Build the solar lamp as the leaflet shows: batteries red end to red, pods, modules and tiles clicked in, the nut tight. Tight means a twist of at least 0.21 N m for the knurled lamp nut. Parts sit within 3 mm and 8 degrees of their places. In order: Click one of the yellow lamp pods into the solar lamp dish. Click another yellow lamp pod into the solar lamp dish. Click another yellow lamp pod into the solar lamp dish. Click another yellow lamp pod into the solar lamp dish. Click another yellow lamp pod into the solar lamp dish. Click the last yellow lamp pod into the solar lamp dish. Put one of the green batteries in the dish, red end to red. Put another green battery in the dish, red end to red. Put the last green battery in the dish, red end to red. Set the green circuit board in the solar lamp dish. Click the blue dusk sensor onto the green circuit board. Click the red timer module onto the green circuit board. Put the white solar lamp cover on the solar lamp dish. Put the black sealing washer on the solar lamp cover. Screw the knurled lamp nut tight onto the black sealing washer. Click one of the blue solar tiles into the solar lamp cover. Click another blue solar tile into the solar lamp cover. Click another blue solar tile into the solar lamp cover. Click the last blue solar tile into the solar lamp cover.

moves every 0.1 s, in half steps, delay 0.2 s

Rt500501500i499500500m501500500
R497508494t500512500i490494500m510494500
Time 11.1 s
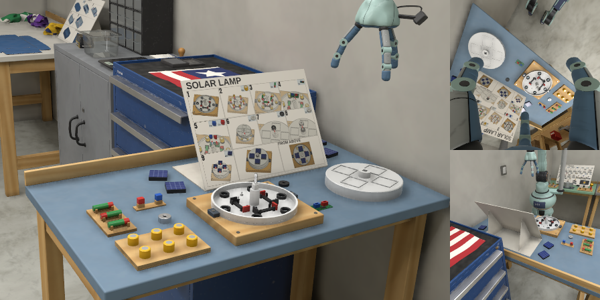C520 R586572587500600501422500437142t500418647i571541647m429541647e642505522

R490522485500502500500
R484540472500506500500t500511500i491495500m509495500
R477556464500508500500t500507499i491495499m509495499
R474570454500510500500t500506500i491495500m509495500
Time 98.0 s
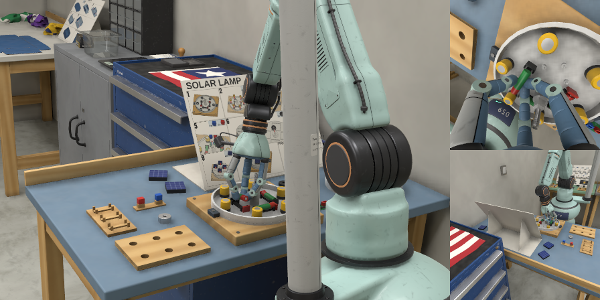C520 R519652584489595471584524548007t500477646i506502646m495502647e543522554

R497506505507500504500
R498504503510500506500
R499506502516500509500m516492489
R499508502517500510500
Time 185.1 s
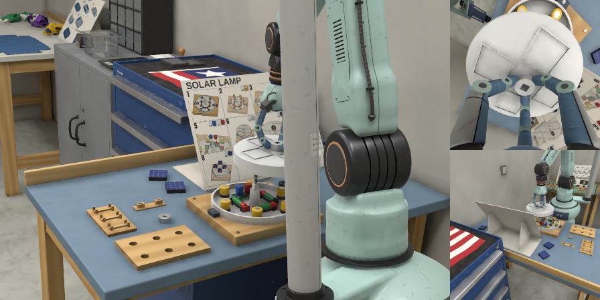C520 R536622595501600501444500583028t500477646i519512647m482511646e554508529

R466516478
R483518490
R493512496
Rt500515494i483487491
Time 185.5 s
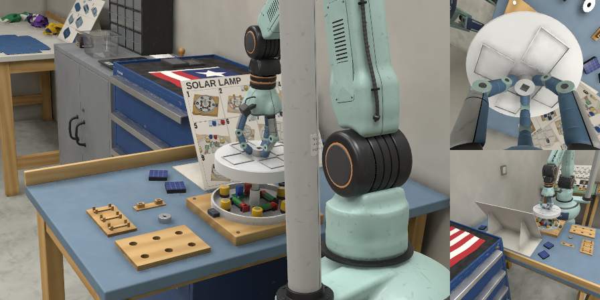C520 R526624589501600500447500584028t500477646i519512647m482511646e553508527

hold
hold
R499510502
R499522502
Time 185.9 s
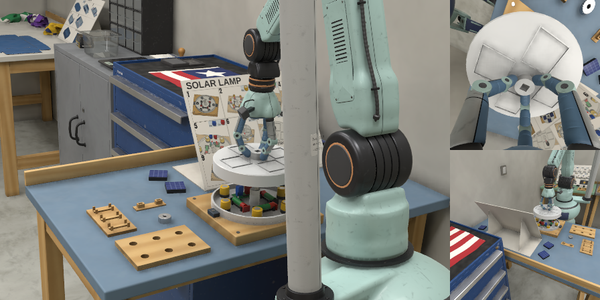C520 R525625588500600500446500584028t500477647i519511647m482511646e552508527

R499528502
R500530500
R500532500
R500532500
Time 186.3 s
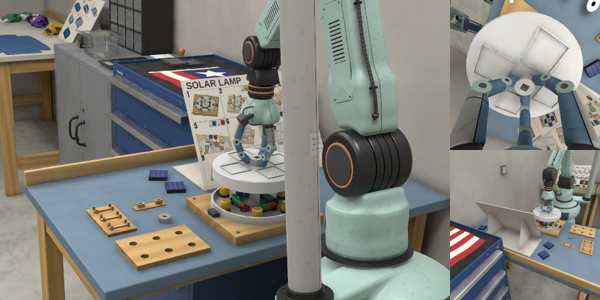C520 R525630589500600500446500584028t500477647i519511647m482511646e551509530

R500532500
R501530498
R501528498
R500524500
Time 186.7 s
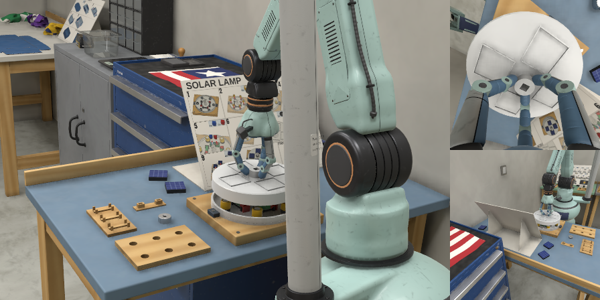C520 R525638589500600500446500584028t500477647i519511647m482511646e549511535

R500520500
R500514500
R500510500
R500508500
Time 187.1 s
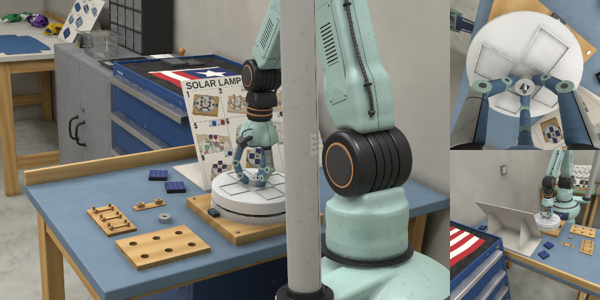C520 R525643589500600500446500584028t500477647i519511647m482511646e547513539

hold
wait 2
R500500500t500508497i491493496m508495497
Rt500499500i499500500m501500500
Rt500498500i502501500m498501500
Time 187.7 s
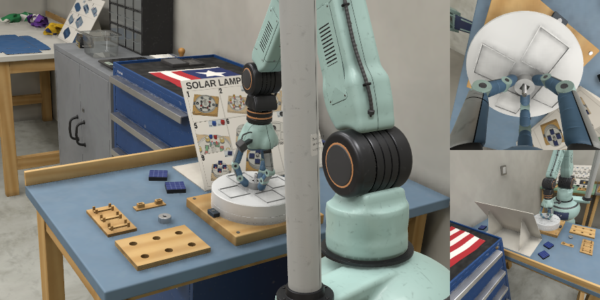C520 R525644589500600500446500584028t500477647i519511647m482511646e546514540

R500496500t500496500i504502500m497502500
R500484500t500493499i508504499m493504499
R502470501t500499500i502501500m498501500
R505452507t500499500i503502500m497502500
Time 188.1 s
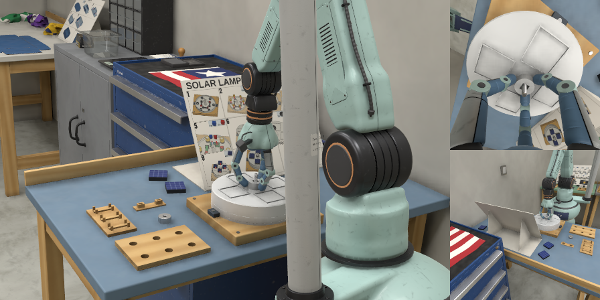C520 R525644589500600500446500584033t500474647i521512647m480512646e546514540

R509442521
R521456547
R534480573
R539510585m499500500
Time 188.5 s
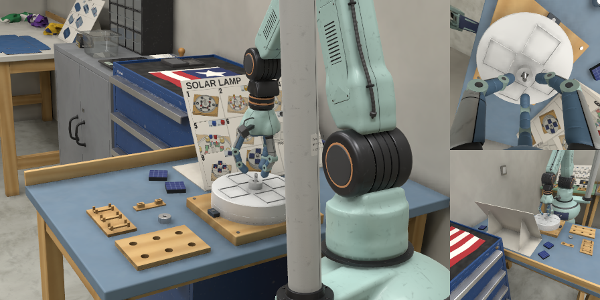C520 R526635591500600500446500584041t500472647i525515647m476514646e549511534

R541530586
R539540580502502501500
R538546579
R537550576
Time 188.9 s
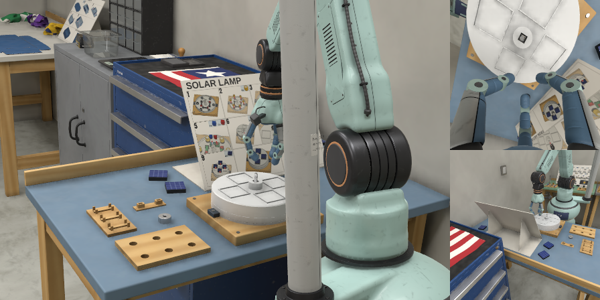C520 R534635607500600499446501584042t500471647i526515647m475514646e550515545

R537552576
R532550569
R528548560
R522542545
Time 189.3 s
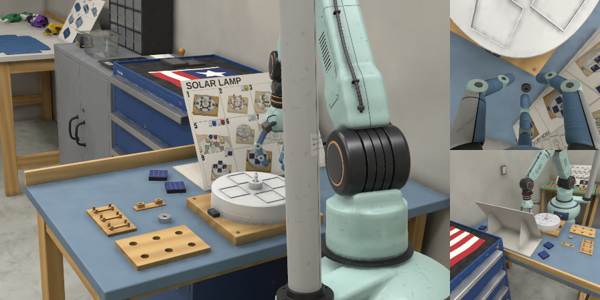C520 R542645624499600499447500585042t500471647i526515647m475514646e551525561

R517536535
R511528525
R506522513
R502512504
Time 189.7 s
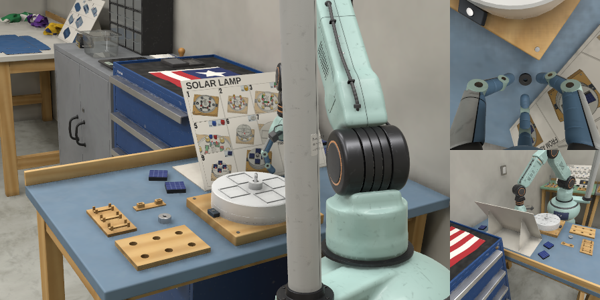C520 R547654635500600500447500585042t500471647i526515647m475514646e553534571

hold
hold
R499510502
R499522502
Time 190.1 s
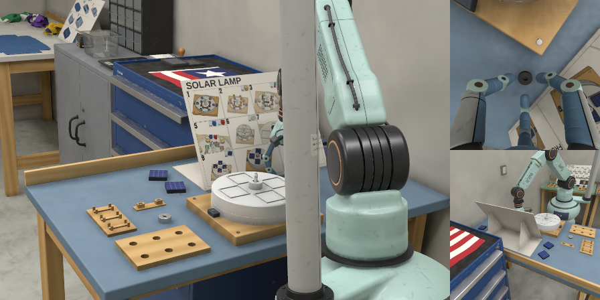C520 R548657637500600500447500585042t500471647i526515647m475514646e553536573

R500524500
R500522500
R500516500
R500512500
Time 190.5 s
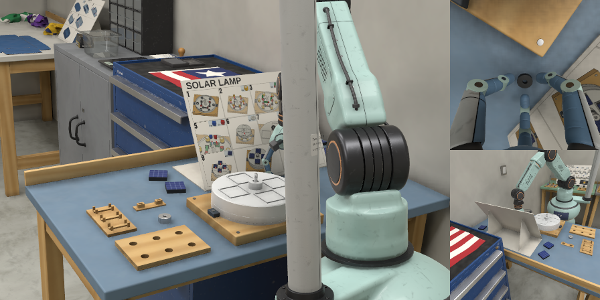C520 R548660637500600500447500585042t500471647i526515647m475514646e553538575

hold
Ri499500500
Rt500505500i496497500m504498500
hold
Rt500505500i496497500
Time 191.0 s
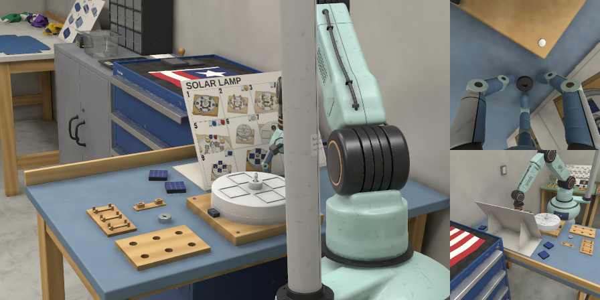C520 R548663637500600500447499585042t500471647i526515647m475514646e552540576

Rt500505500i496497500m504498500
Rt500505500i496498500m504498500
Rt500505500i496498500
Rt500506500i495498500m504498500
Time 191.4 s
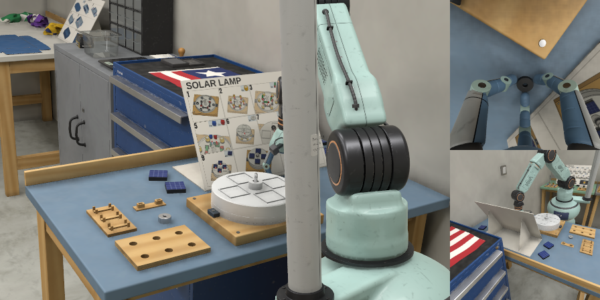C520 R548663637500600500447500585032t500476647i521512647m479512646e552540576

Rt500506500i495498500m504498500
Rt500503499i497498499m503498499
Rt500504497i494496497m506497497
R499504502t500504497
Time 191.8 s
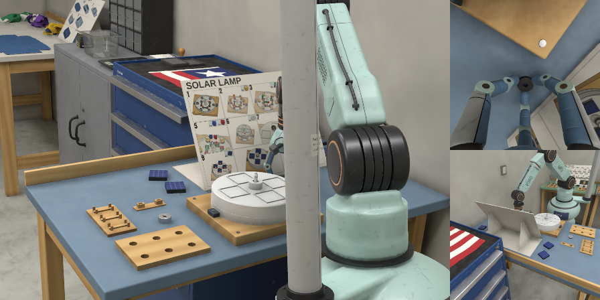C520 R548662637500600500447500585027t500480648i519511647m481511647e552540576

R500488500i495497497
R499468497500498500500m504498498
R495444485500494500500
R486428471500490500500
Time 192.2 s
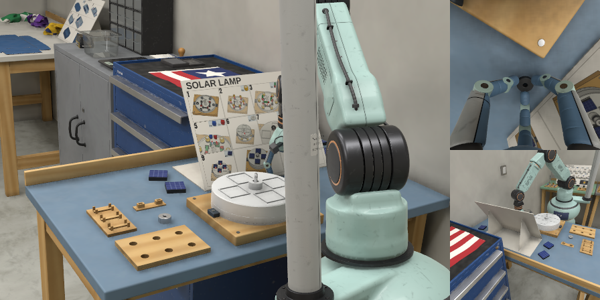C520 R548661637500600500447500585026t500480646i518510646m482510646e552539575

R477424452500486500500
R469430434500484500500
R462442421498482499500
R458452412498480499500
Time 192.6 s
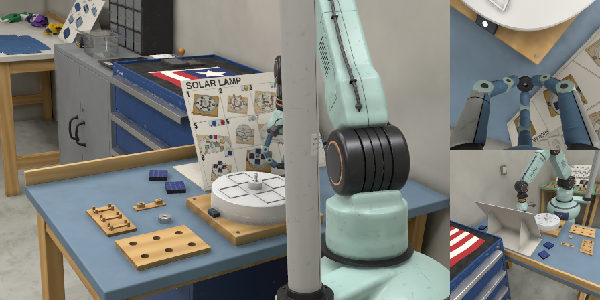C520 R545648631500600501441499581026t500480646i518511646m482511646e552529565

R456464408498480499500
R455470405498480499500
R457476411497482501500
R460480417497484501500
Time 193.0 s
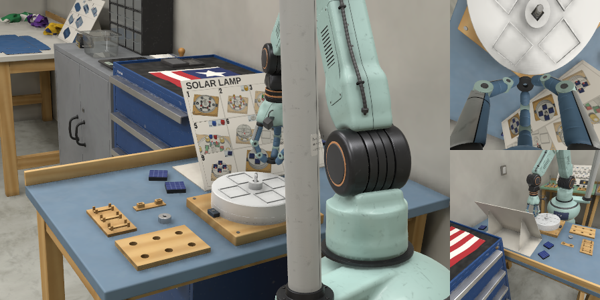C520 R535636610500600501429500570026t500480646i518511646m482511646e550517549

R466488430497488501500
R472496440499492502500
R481506461499496502500
R490510478498496499500
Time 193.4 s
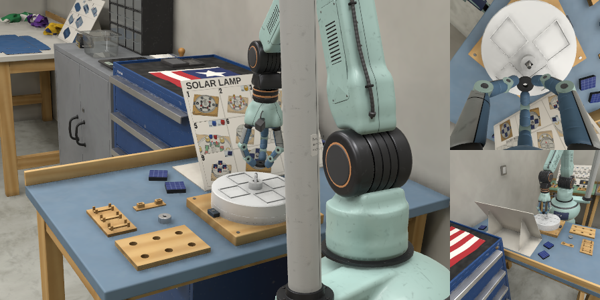C520 R528633594500600501422500563026t500480646i518511646m482511646e550511535

R496508491498498499500
hold
hold
R500500500
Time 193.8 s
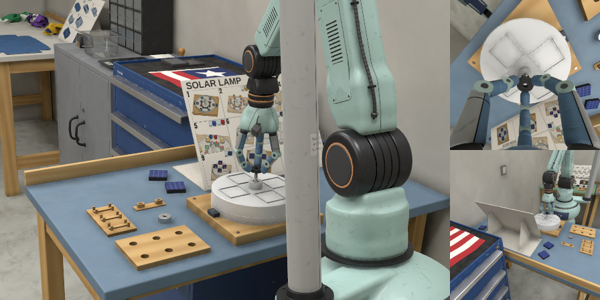C520 R525634588500600500421500561026t500480646i518511646m482511646e550510533

hold
R498502499
R499506497
R499508497
R498510499m505497498
R500512500
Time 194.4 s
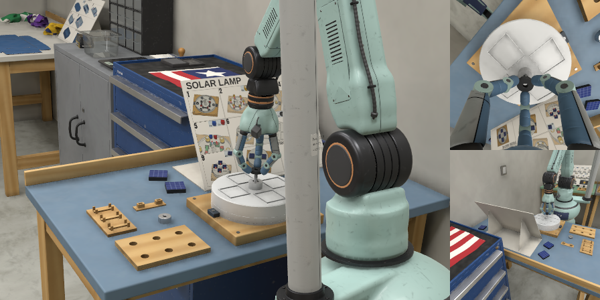C520 R525635588500600500421500561026t500480646i518511646m482511646e550510533

R500512500
R500512500
R500512500
R500510500
